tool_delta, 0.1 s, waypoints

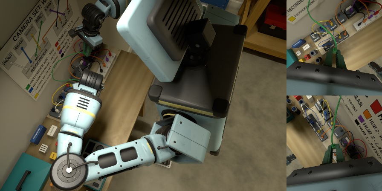R -241 885 623, -30 93 -20, -73 -8 68, 12. L -222 885 421, -29 92 25, 90 17 39, 12. Base. Camera 1113, 2 91 42, 100 -3 0

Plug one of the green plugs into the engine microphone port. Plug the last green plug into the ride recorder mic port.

R522522531499516506488 L518494529500515488488
